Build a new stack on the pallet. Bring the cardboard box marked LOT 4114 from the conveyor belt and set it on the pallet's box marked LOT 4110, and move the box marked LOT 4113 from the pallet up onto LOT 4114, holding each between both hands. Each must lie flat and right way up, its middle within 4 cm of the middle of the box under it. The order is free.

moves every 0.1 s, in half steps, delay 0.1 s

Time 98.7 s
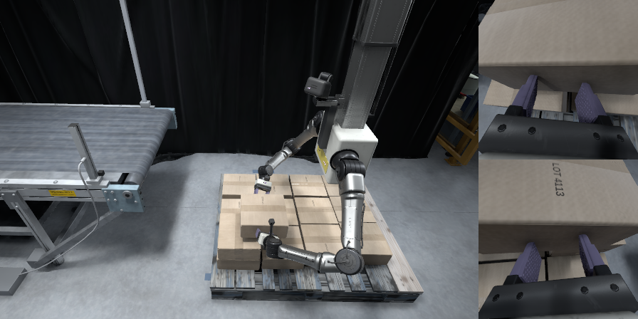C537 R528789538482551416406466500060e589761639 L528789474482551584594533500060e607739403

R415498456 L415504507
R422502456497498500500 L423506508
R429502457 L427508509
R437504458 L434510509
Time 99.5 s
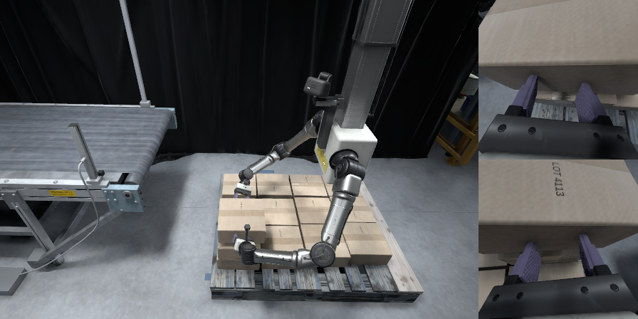C537 R500793532482551416406466499060e570759622 L500792467481551584594533501060e587746416

R499498463
R499496466 L495502529
hold
hold
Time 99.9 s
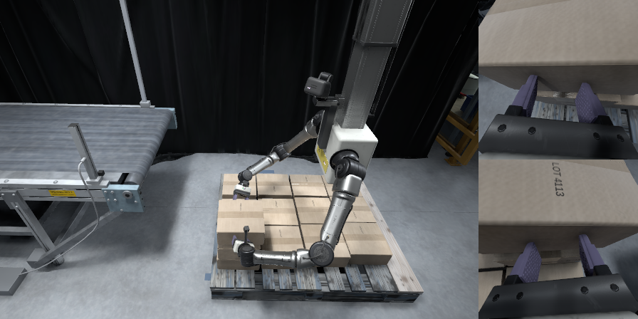C537 R499795531482552416406466499060e570760620 L500794467481551584594533501060e586747417

hold
hold
hold
R500496467 L496502530
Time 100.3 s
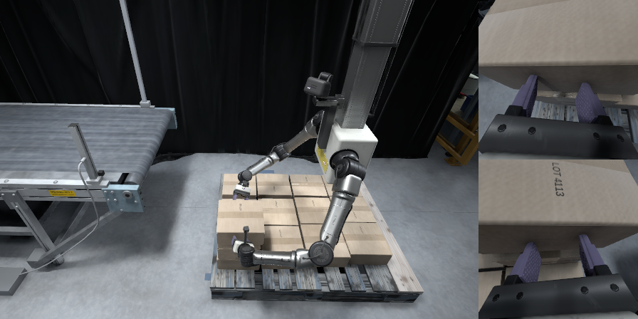C537 R499795531482551416406466499060e570760620 L499794467481551584594534501060e586747417

R500500467 L496506530
R500504467 L496510530
R502504468 L498510532
R502504468 L498510532
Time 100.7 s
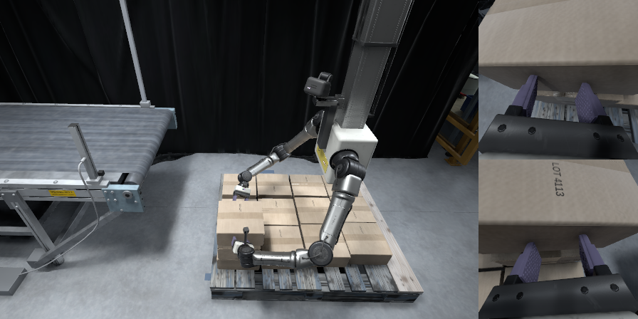C537 R499797530482552416406466499060e570760619 L499796466481551584594534501060e585747418

R502504468 L498508532
R500504467 L496508530
R500502467 L496510530
R500506467 L496510530
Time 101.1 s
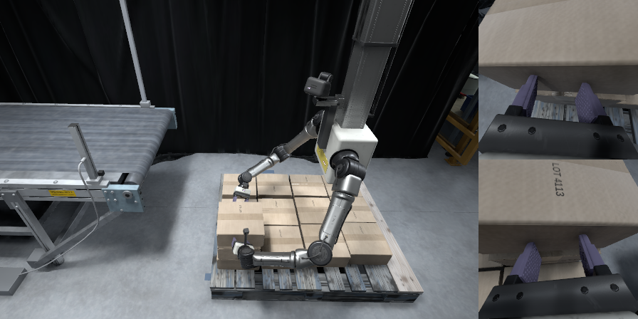C537 R499799530483551416406466499060e570760619 L499798466481551584594533502060e585748419

R498498499500500500500 L498498499500500500500
hold
hold
R500500497
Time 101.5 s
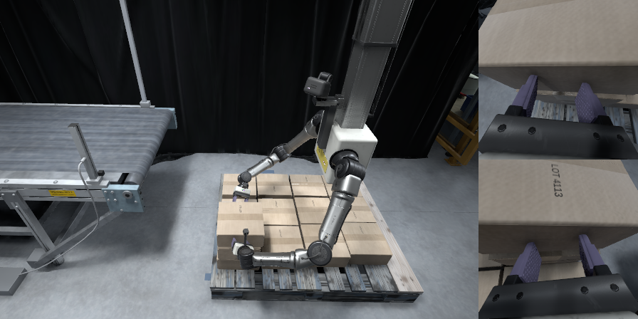C537 R498798531483551416406466498060e570760619 L499798466481551584594533502060e585748419

hold
hold
R500500516 L501498483
R500496538 L501496463
R499480563 L502482436
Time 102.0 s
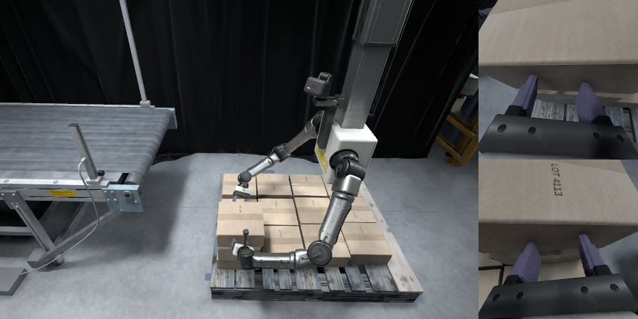C537 R498798533483551416406466499060e571761619 L499798464481550584594533501060e585748419

R499462576500500500534 L503462426500500500534
R498442570 L499440430
R499426556500500500500 L499424443
R499414537 L498412460
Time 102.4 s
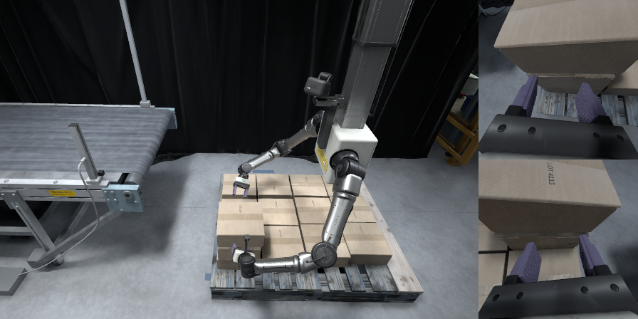C537 R498789546483551416406466499060e573758630 L500789451481551584594533502060e587743413

R499408527 L500408472
R500404516e483464538 L501406483
R500408510e480464532 L500408490500500500500
R499424504 L500424497
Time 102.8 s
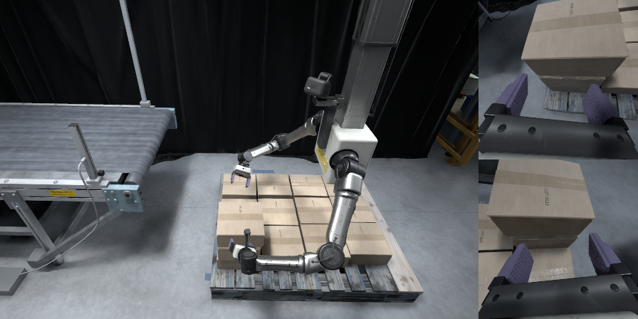C537 R498770551482551416406466499091e571751640 L500770445481551584594533502091e589735405

R500444500 L498444499e502470481
R501470498 L500470500
L501488498
hold
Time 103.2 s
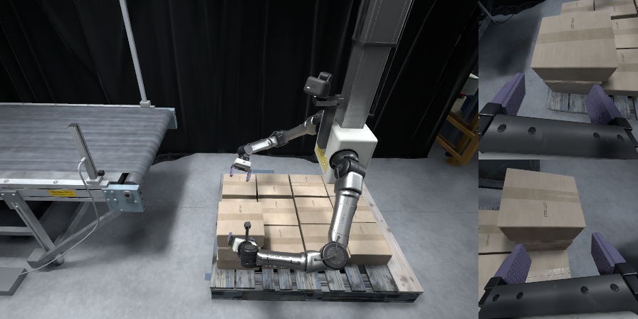C537 R498761552482551416406466499094e569747643 L499760445480551584594534501094e590729401

R502500501
hold
hold
hold
R501500498
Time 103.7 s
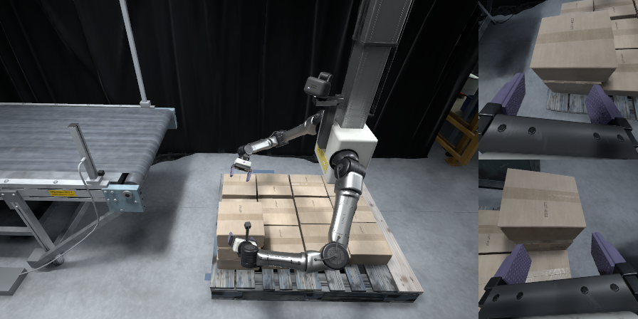C537 R498761552483551416406466499094e569747643 L500760445481551584594534501094e590729401

hold
hold
hold
hold
hold
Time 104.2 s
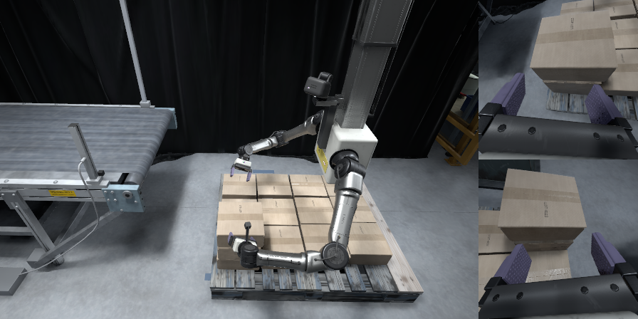C537 R499761552483551416406466499094e569747643 L500760445481551584594534501094e590729401

hold
hold
hold
hold
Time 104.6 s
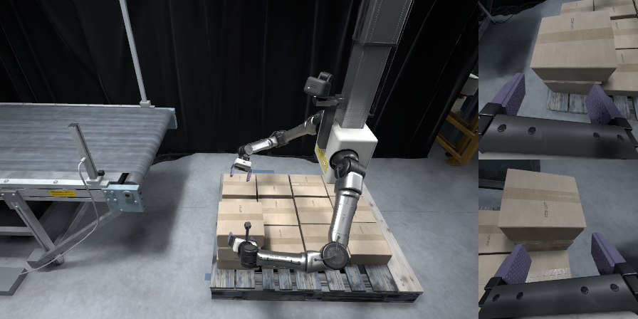C537 R499761552483551416406466499094e569747643 L500760445481551584594534501094e590729401

done
